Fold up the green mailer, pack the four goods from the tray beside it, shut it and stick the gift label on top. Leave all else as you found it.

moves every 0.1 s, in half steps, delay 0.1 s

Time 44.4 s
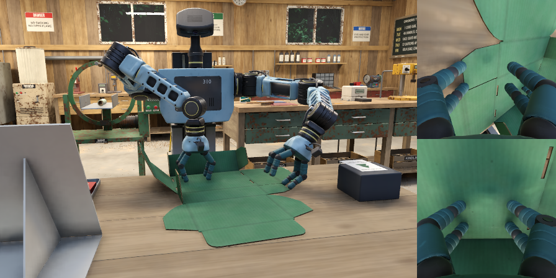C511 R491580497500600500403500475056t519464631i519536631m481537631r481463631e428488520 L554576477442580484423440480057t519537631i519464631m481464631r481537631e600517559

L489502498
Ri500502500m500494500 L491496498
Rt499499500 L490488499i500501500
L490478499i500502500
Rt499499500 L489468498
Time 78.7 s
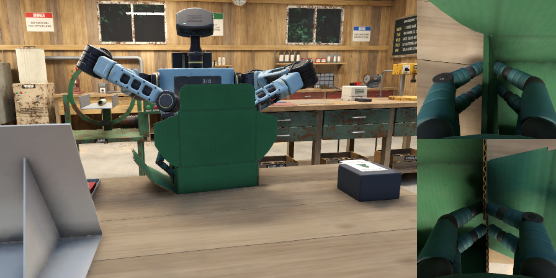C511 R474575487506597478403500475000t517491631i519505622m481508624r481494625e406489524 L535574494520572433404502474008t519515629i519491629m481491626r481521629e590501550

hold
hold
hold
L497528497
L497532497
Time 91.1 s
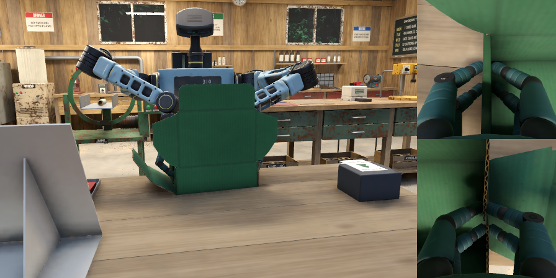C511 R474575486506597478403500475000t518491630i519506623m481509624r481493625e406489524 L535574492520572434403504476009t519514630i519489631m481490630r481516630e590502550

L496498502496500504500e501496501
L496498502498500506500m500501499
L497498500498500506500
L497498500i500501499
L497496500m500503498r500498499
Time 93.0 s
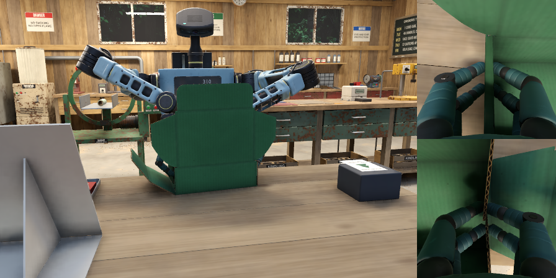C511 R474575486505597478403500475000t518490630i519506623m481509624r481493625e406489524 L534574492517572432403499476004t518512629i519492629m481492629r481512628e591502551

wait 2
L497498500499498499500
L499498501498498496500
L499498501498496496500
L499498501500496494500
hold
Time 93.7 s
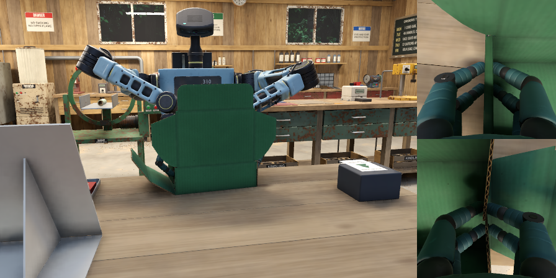C511 R474575486505597478403500475000t518491630i519506623m481509624r481493625e406489524 L534574492518571432403500475004t518512629i519492629m481492629r481512628e590502551

hold
hold
L500498500497496497500t500490495i500517491m500517490r500485493
L500498500498496496500t500491497i500515493m500515492r500487495
L499500501498494496500t500493497i500513494m500513493r500489496
L499500501500494494500i500512494m500512494r500490496
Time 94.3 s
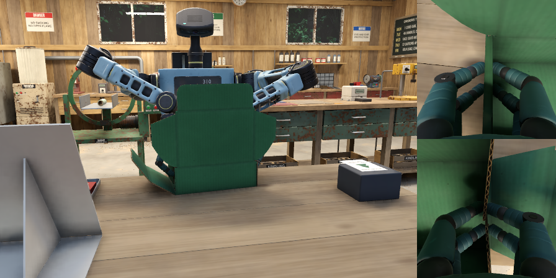C511 R474575486505597478403500475000t518491630i519506623m481509624r481493625e406489524 L534574492520571433404502474004t518512629i519492629m481492629r481512629e589502550

L497504500t500493497i500510495m500511495r500491496
L499508499m500510495
L499512499t500494498i500509496r500492497
L500516500m500510495
L500518500r500493497
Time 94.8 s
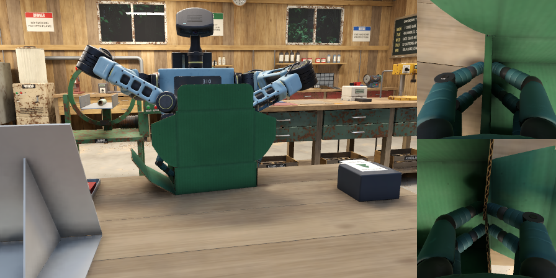C511 R474575486505597478403500475000t518491630i519506623m481509624r481493625e407489524 L534574492522571433404503472005t518512629i519492630m481492629r481512629e588502549

L500522500
L500524500t500495498i500511495r500492497
L500528500
L500532500
L500534500
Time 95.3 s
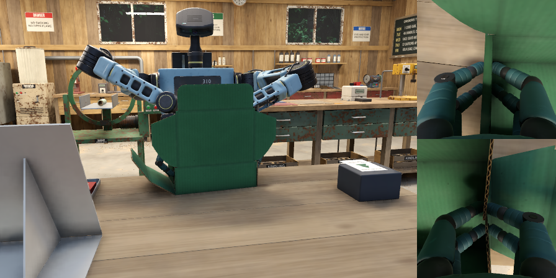C511 R474575486506597478403500475000t518491630i519506623m481509624r481493625e407489524 L534574492522572434404503472005t519512629i519492630m481492629r481512628e588502549

hold
L500534500
hold
hold
Lt500493498i500514493m500513494r500489496
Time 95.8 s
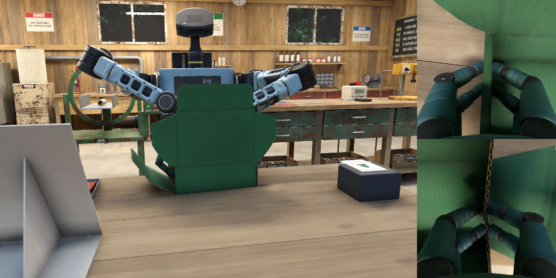C511 R474575486506597478403500475000t518491630i519506623m481509624r481493625e407489524 L534575492521573435404503472005t519512629i519492630m481491629r481512628e588502549

L500530497t500486494i500525485m500524486r500478489
Lt500481490i500531478m500530479r500471482
L501528499m500531479
Li500531478
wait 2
Lt499486494i500525485m500524486r500479489
Lt499491497i500519490m500518491r500485493
Lt500494498i500514493m500513494r500490496
Lt500496499i500511495m500510495r500493497
L500530497t500497499i500509496m500508496r500495498
Lt500498500i500507497m500506498r500497499
Lt500499500i500506497m500505498r500498499
L501530499i500505498m500505498r500499500
L501530499t499500500m500504498
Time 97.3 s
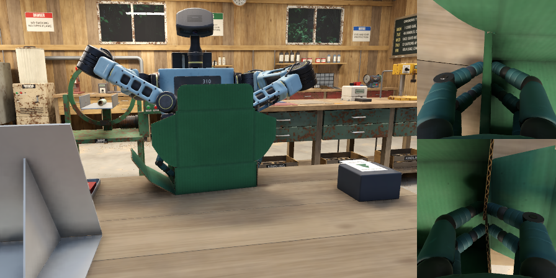C511 R474575486505597478403500475000t518491630i519506623m481509624r481493625e407489524 L534575492520574435404502472006t519513629i519491630m481491629r481512629e588503549

Li500505499m500504499r500499500
Li500504499m500503499r500499500
hold
hold
L503530497r500500499
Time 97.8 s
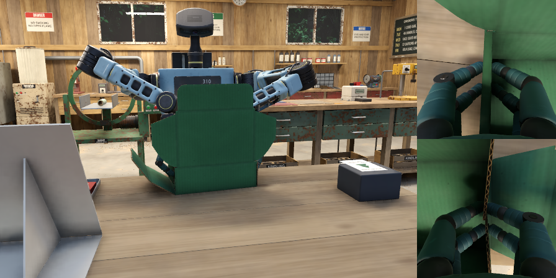C511 R474575486505597478403500475000t518491630i519506623m481509624r481493625e407489524 L534575492520575437404502472007t518513629i519491630m481490630r481513629e589503549

L503532497
L503534497
L504536498m500503499
hold
Lr500500501
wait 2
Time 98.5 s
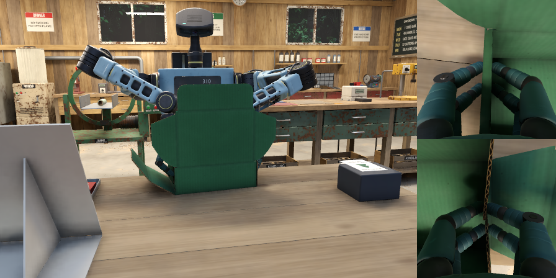C511 R474575486506597478403500475000t518491630i519506623m481509624r481493625e407489524 L534576492519576438404502473007t518513629i519491630m481490630r481514629e589503550

Lt500497499i500508496m500508497r500495498
Lt500493497i500514493m500513494r500489495
Li500515493m500514493r500489495
L504532496
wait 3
L504526496484500491500t500497499i500507497m500507497r500495498
L504518496t500499500i500500499m500500501r500499500
L502510494484502491500t500502500i500498500m500498500r500502500
L502504494484504494500t500504500i500496500m500496500r500504500
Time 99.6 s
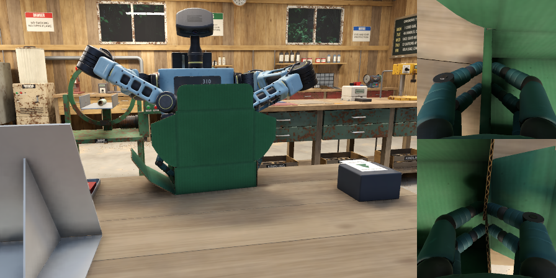C511 R474575486505597478403500475000t518491630i519506623m481509624r481493625e407489524 L534576492519576438404502473007t518513629i519490630m481490630r481512629e589502550

L502498494t500512501i500486501m500486500r500512501
L501494496488504495500t500513501i500481500m500482500r500515501
L503494497i500486501m500487501r500511502
L501496499t500505501i500493500
L501494499493500499500r500503501
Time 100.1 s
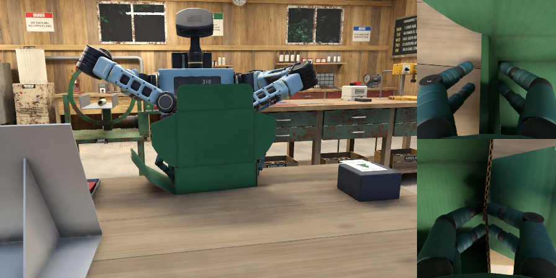C511 R474575486505597478403500475000t518491630i519506623m481509624r481493625e406489524 L534574491518573434403503476038t518526630i519473631m481473631r481527630e589502550

L500488500495500503500
L500482500496500504500
L500480503496500504500
L500486503497500503500
Lr500498500
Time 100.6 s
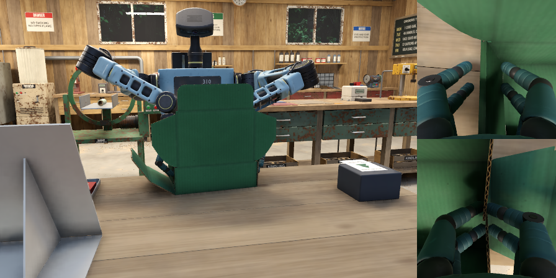C511 R474575486506597478403500475000t518491630i519506623m481509624r481493625e406489524 L534571491517571432403500476040t518528631i519472631m481473631r481530631e591501551

hold
Lr500497500
Lt500501500
Lr500496500
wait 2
L503502503r500496499
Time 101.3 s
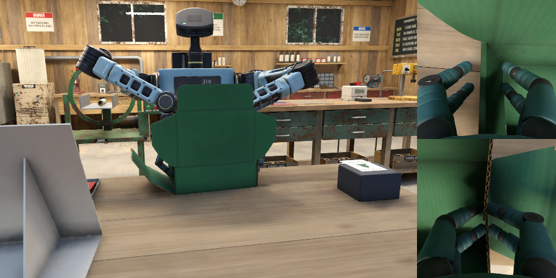C511 R474575486506597478403500475000t518491630i519506623m481509624r481493625e406489524 L534571491517571432403499476040t518528631i519472631m481473631r481529632e591501552

L504502504
Lr500496499
Lr500496499
hold
hold
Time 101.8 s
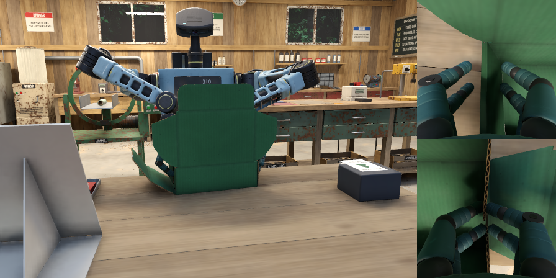C511 R474575486506597478403500475000t518491630i519506623m481509624r481493625e406489524 L534571491517571432403499476041t518528631i519472631m481473631r481528631e591501552

L504504501501498499500t500495500i500505500m500505500r500498500
L504508501501496496500r500499500e491496492
L507512501502494494500t500495500m500505500r500499500
L507514501501494493500t500495500i500504500m500505500r500499500
Lt500495500i500504500m500505500r500499500
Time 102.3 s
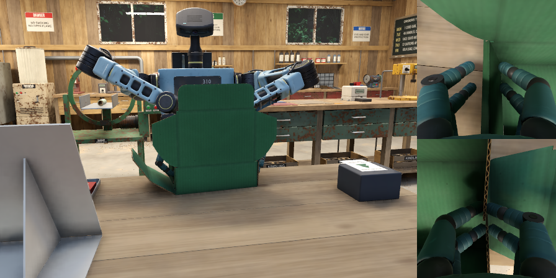C511 R474575486506597478403500475000t518491630i519506623m481509624r481493625e406489524 L535572491519571432403501474032t518524631i519476631m481477631r481528631e590501551

Lt500495500i500504500m500505500
Lt500501500i500504500m500505500
L501502501i500504500m500505500
Li500504500m500505500
L501504501i500504500m500505500
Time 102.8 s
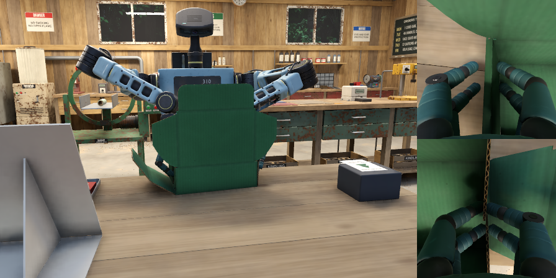C511 R474575486506597478403500475000t518491630i519506623m481509624r481493625e406489524 L535573491522571433404503473024t518522631i519482631m481484631r481528631e589501550

Li500504500m500505500
L501506501i500504500m500505500
Li500499500m500505500
Lm500505500
Lm500505500
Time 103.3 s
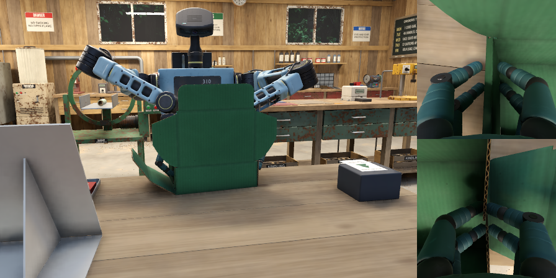C511 R474575486506597478403500475000t518491630i519506623m481509624r481493625e406489524 L536574491522571433404503473020t518522631i519486631m481491631r481528631e589501550

Lt500495499i500508498m500506497r500492498
Lt500489497i500516494m500513493r500483496
L500502500t500485495i500522491m500519489r500477493
Li500516492m500518489r500483494
Lt500489496i500513494m500521488r500490497
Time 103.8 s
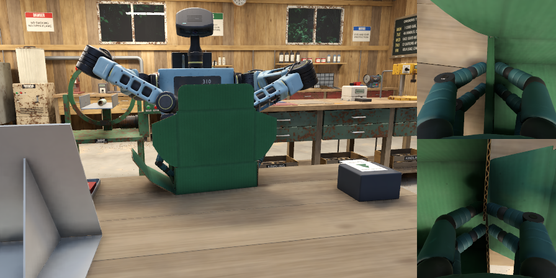C511 R474575486506597478403500475000t518491630i519506623m481509624r481493625e406489524 L536574491522572434404504472005t518516630i519495628m481495630r481516629e589501550

L499500501497500500500
Lt500490497i500512495m500517491r500492498
L499500501499500499500t500492497i500509496m500515492r500494498
L497500500499498499500t500493498i500508497m500513494r500495499
L497498500i500507497m500512494r500496499
L497498500497498497500t500494498i500506497r500497499
L497498500498498496500m500512494
L497500500498496496500r500498499
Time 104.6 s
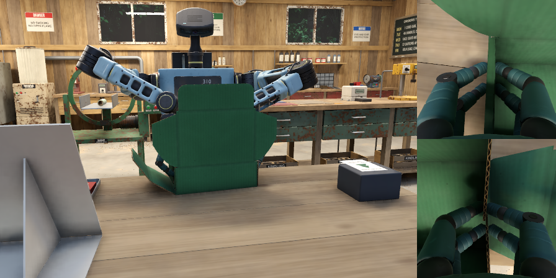C511 R474575486505597478403500475000t518491630i519506623m481509624r481493625e406489524 L536574492523572434404505471005t518516630i519496628m481496630r481517630e589501550

Li500505497
L497500500498496496500
hold
Lt500494499i500505498r500498500
hold
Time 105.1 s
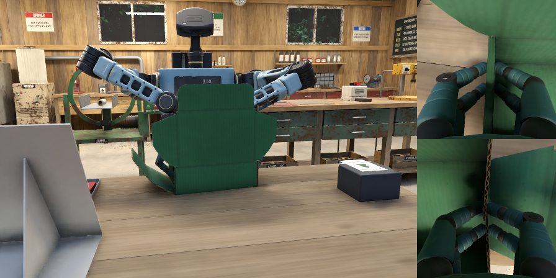C511 R474575486505597478403500475000t518491630i519506623m481509624r481493625e406489524 L536574492525571435405507470005t518517630i519496628m481496630r481518629e587501549

Lm500511495
Lt501494498
hold
L497500500499496499500t500495498m500510495
hold
Li500504498r500499500
L496500499498494496500m500509495
L496502499
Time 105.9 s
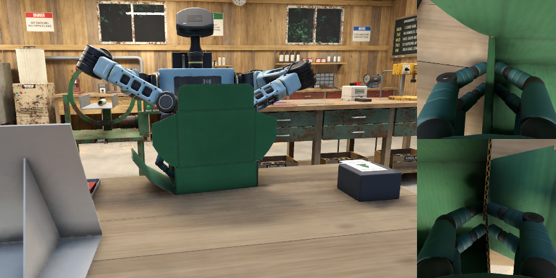C511 R474575486505597478403500475000t518491630i519506623m481509624r481493625e406489524 L536574492526572435405507469006t518517630i519496628m481496631r481518630e587501548

L496506499r500499500
L497510500
L499514499
L499518499
L499520499m500508496
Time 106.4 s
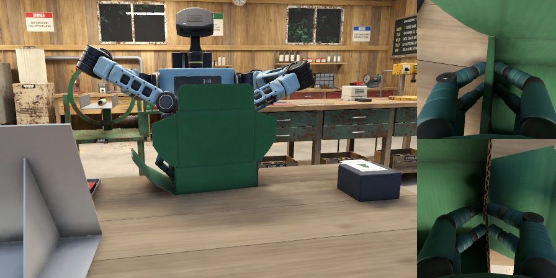C511 R474575486506597478403500475000t518491630i519506623m481509624r481493625e407489524 L536574492528571436406509468006t518517630i519495628m481496630r481518630e586502547

L499524499t500496499i500503499r500496498
L499526499
L500530500
L500532500
L501532499
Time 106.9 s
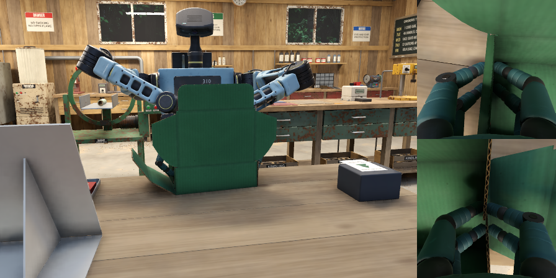C511 R474575486506597478403500475000t518491630i519506623m481509624r481493625e407489524 L535575492528573437406508468006t518516630i519494629m481495631r481516629e586502547

hold
L504528498
Lr500499500
hold
hold
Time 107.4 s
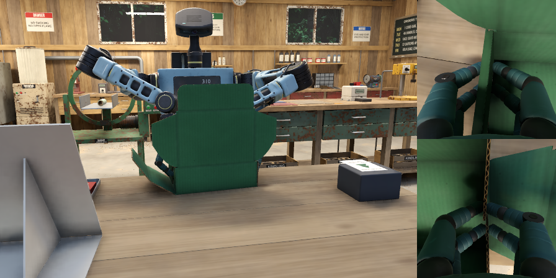C511 R473575486506597478403500475000t518491630i519506623m481509624r481493625e407489524 L535576492530574439407510466006t518515630i519493630m481493631r481515628e584503546

L504524498
L504526498
L504528498
L507530498
L507532498
L507532498
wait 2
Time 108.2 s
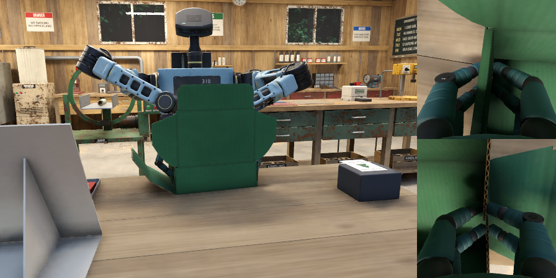C511 R473575486506597478403500475000t518491630i519506623m481509624r481493625e407489524 L535577492530574440407510466006t518514630i519492630m481492631r481515628e584503546

hold
Li500507497
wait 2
L508518497
L508508497
L507500498
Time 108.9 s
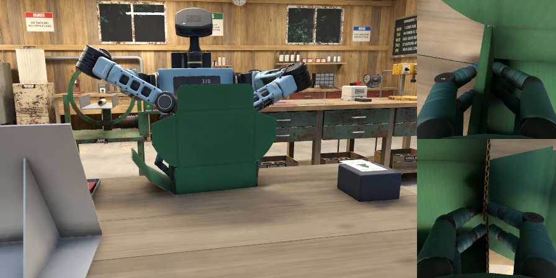C511 R473575487506597478403500475000t518491630i519506623m481509624r481493625e407489524 L535577492531574440407511465006t518514629i519492630m481492632r481514628e583504546

L507492498
L507486498489508503500
L506482500489510506500
L501478501
L497478503492510506500m500513494
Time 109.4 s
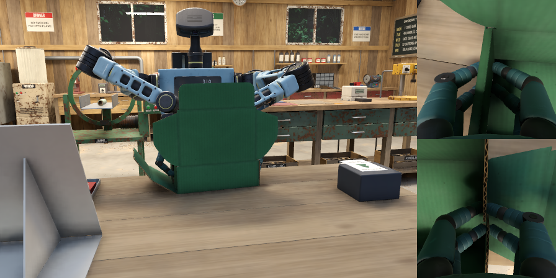C511 R474575486506597478403500475000t518491630i519505623m481509624r481493625e406489524 L536576491530572438407510466007t518515630i519491630m481491632r481515629e585503547

Rr500502499 L497484503
Ri500498499 L497490503495510506500
Rr500503499 Li500509496
Ri500497499
hold
Rt500505498
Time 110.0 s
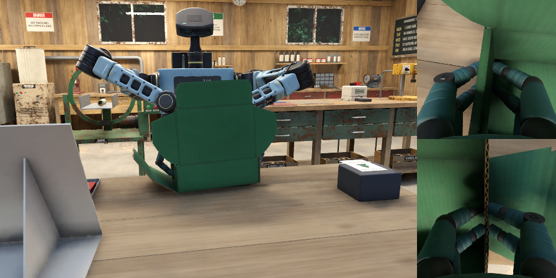C511 R474575486506597478403500475000t518491630i519507623m481508624r481492626e406488524 L536574491529571436406509466009t518515630i519490631m481489633r481515629e585502547

hold
Lm500516493
L500500503t500499500i500505498m500508497
L500506503t500499500i500499500m500499500r500499500
L500508503t500502500i500498500m500498500r500502500
L500506503t500505500i500497499m500497499r500504500
L501498501t500509500i500490499m500489498r500509500
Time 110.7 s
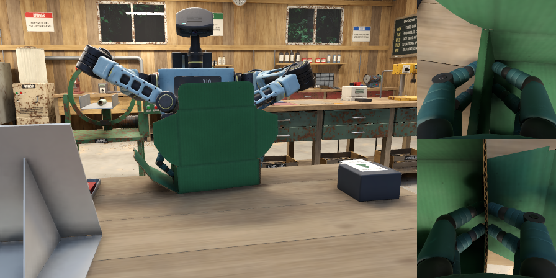C511 R474575486506597478403500476000t518492629i519507623m481508624r481492626e406489524 L535575491528571436406508468013t518516630i519486631m481486633r481517629e586502547

Rt500505498 L503486503t500506500i500489499m500487497r500510501
L503482500497508503500t500503501i500491500m500491499r500510502
Rt500506497r500503499 L501486496496512507500i500497501m500497500r500508502e525488520
Ri500497499 L501492493496514510500m500501500r500505501
Li500501500m500502500
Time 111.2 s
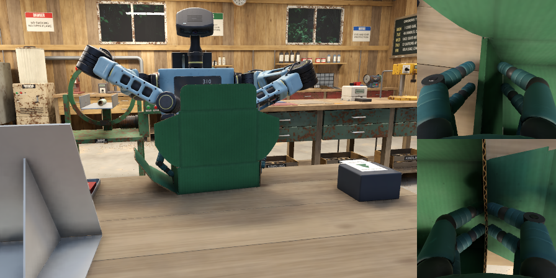C511 R474575486506597478403500476000t518492629i519507623m481508624r481492626e407489524 L536573491522571433404504473031t518523631i519476631m481475631r481531631e589501550

Rt499506498
Lr500498500
Lr500497500
Lr500496500
Lr500496500
